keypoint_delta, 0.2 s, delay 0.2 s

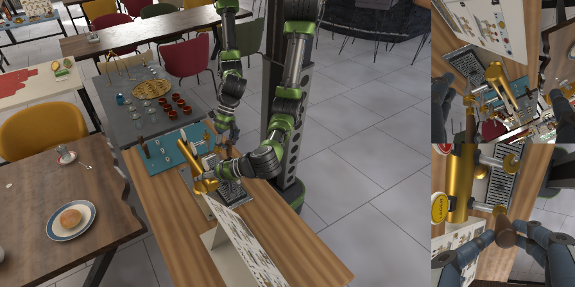R -8 694 791, 6 100 6, 67 -9 73, 22, tips 0 -19 144, 12 21 146, -12 19 146. L -52 710 614, -37 84 40, -93 -35 -11, 126, tips 0 75 146, 12 -74 147, -12 -74 147. Base. Camera 1003, -5 66 75, 100 8 0

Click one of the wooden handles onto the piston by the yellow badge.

R500500500493501491508499508t500494500i500505500m500507500 L500500500t500500499i500500500m500499500 B500500500
